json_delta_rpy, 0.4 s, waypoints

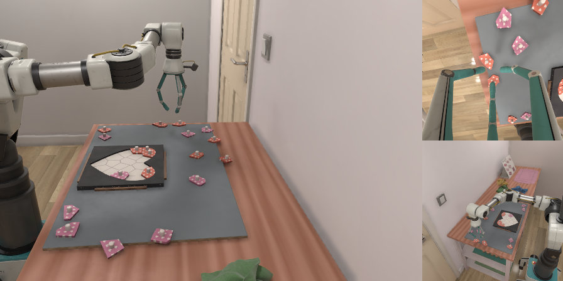R 622 135 87, 0 -1 -100, -68 -74 0, 41, tips 0 -27 199, 23 14 199, -24 14 199. Base. Camera 549 -1145 535, 16 89 -42, 99 -16 4

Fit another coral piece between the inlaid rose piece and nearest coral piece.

{"arm": {"position": {"x": -0.1, "y": 0.9, "z": 0.1}, "index": {"index_x": 0.6, "index_y": 0.1, "index_z": -0.3}, "middle": {"middle_x": -0.8, "middle_y": -0.1, "middle_z": -0.1}}, "base": {"forward": 11.3, "left": 43.8, "turn_left": -1.4}}
